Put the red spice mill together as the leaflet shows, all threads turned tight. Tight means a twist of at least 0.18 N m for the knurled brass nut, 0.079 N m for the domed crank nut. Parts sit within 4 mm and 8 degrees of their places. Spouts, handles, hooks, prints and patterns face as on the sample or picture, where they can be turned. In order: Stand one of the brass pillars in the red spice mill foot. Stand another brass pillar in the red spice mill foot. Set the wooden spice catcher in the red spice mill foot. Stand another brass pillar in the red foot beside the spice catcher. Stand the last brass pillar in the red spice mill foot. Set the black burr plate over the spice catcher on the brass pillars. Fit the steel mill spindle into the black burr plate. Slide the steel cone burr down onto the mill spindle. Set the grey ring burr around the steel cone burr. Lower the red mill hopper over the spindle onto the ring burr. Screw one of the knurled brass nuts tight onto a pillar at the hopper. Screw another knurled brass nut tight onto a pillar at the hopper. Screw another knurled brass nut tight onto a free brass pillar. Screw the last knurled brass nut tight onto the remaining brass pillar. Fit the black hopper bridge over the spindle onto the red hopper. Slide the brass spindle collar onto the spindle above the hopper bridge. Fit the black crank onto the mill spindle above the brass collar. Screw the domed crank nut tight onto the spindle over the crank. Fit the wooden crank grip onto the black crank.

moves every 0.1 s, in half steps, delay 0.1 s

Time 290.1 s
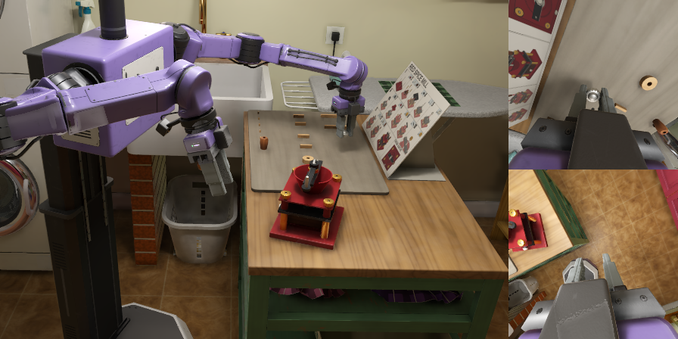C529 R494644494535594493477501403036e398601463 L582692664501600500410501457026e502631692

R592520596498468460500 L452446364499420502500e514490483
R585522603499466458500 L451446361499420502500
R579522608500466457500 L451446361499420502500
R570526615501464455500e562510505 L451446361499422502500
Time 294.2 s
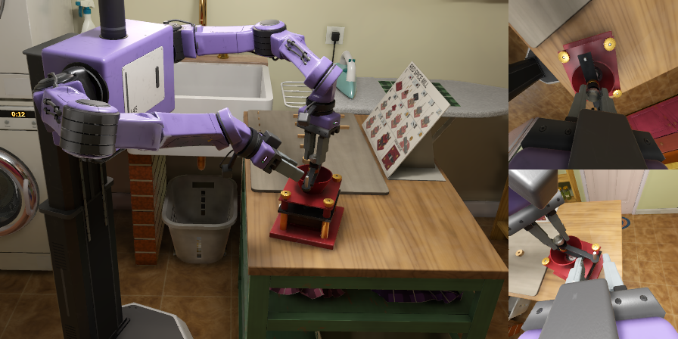C529 R533659541579557522527500404036e436603470 L546664566501600500575500434026e517609645

R514512500 L500504500499536502500
R522518503 L500504500500572500500e503528499
R524520504502498501500 L500502500500604500500
R525520505e512506503 L500502500500626500500e501536498
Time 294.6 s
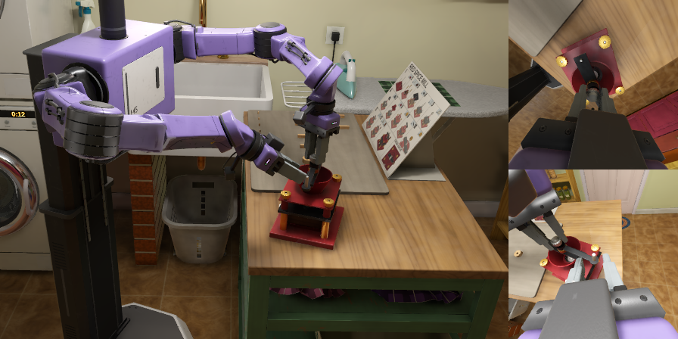C529 R535661541579557522527500404036e437604471 L546664566500600500560500420026e517612645

R524520507e520514509 L500502500500632500500
R523518508e524512511 L500502500500632500500e503538495
R520514506 L500500500500624500500
R512510503 L499500502500586500500e500528493
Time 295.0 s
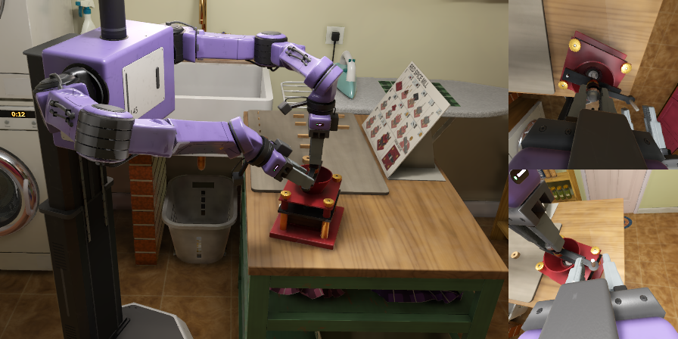C529 R540665542578558523528501404036e441606473 L546664566500600500483500401026e518618644

hold
hold
hold
hold
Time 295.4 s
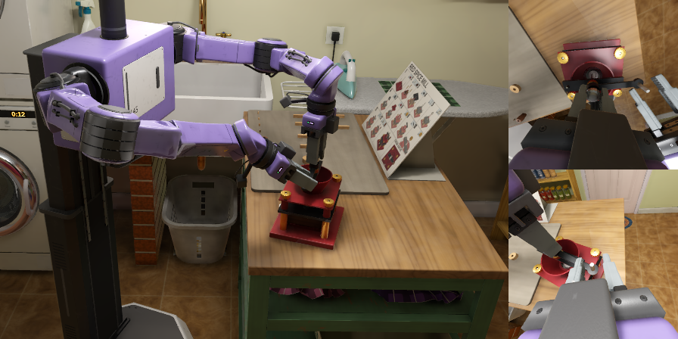C529 R542666543578557523528501404036e443607473 L546664566500600500448500415026e518621644

hold
R501500503500500500494 L500500500500500500510
hold
hold
R500500500500500500494
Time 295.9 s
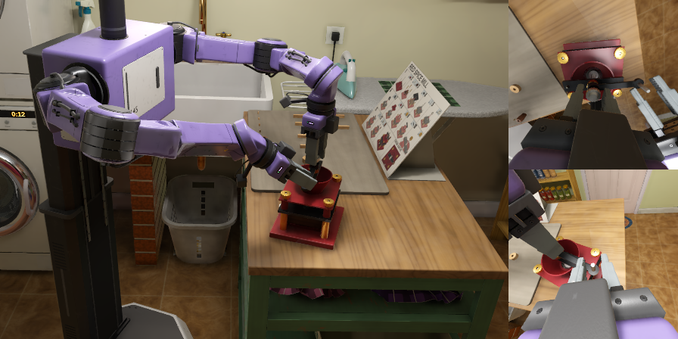C529 R542666543578557523528501404030e443607473 L546664566500600499448500415036e518621644

hold
R498500499500500500494 L500500500500500500494
hold
R500498500498500499494
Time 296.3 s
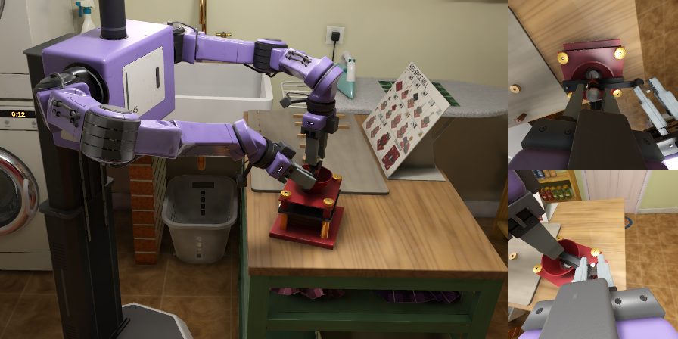C529 R542666543578557523528501404018e443607473 L546664566500600500448500415030e518621644

hold
R500500500500500500496
hold
R499502497500500500497 L500500500500500500497
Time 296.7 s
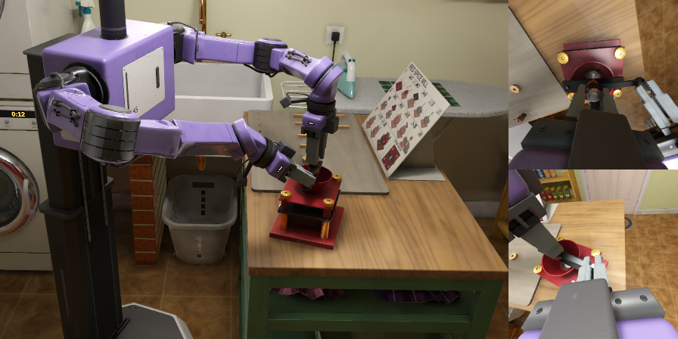C529 R542666543579557523528500404008e443607473 L546664566500600499448500415030e518621644

hold
hold
L494500508
L487500520
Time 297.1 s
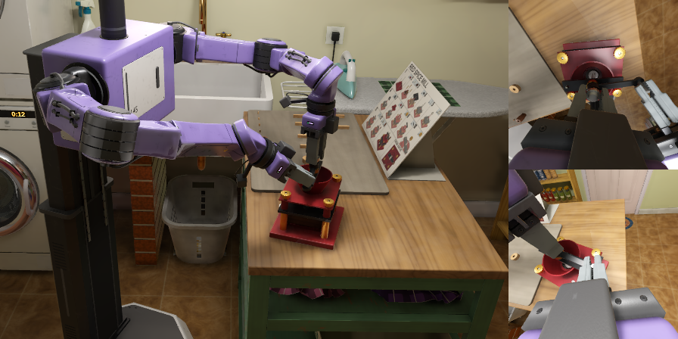C529 R542666543579557524528501404007e443607473 L546664566500600499448499415027e518621644

L481500518
L482500505
L504502486503500499500
L538500465
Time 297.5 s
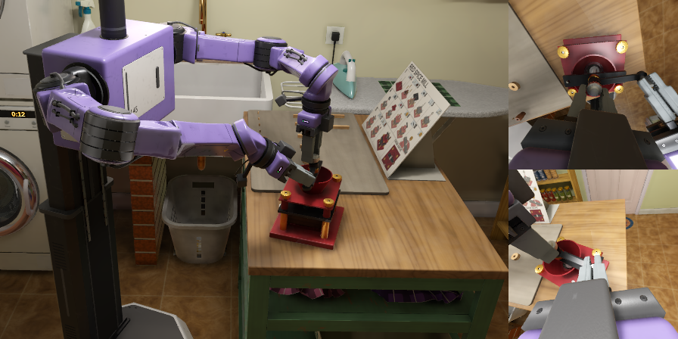C529 R542666543579557524528501404007e443607473 L543664568500600499448499415027e518621647

L551500467
R501500498498500503500 L541500486e496506473
R501498498 L503500514
R500496500 L459500540
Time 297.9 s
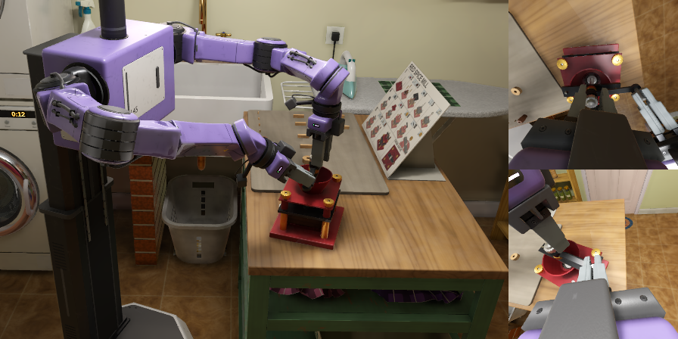C529 R542666543579557524528501404007e443607473 L550664563500600500448500415027e517620640

R501494498496502502500 L442500540
R501494496 L454500522
R501494496498502503500 L493500488e499504487
R501494496 L540500462e497502443
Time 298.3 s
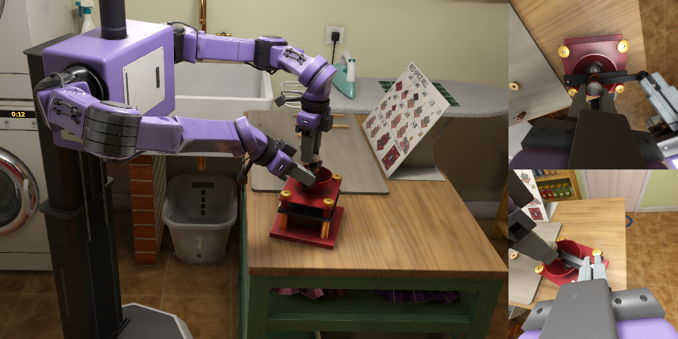C529 R542665543577559523528500404007e444605474 L543664569501600499448500415027e518620648

R501494498499500502500 L559502462e495504439
R503494499499500502500 L546502482
R502494501 L505500513
L459498540
